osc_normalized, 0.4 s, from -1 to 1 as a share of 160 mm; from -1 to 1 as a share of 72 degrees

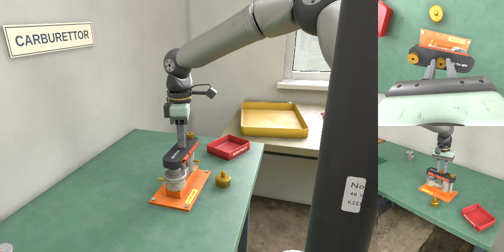R 376 489 149, 0 0 -100, -96 -28 0, 25. Camera -312 202 482, 87 33 -36, 35 -94 -3

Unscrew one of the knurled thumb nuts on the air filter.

[-0.002, -0.002, 0.001, 0.000, 0.000, 0.666, 1.00]
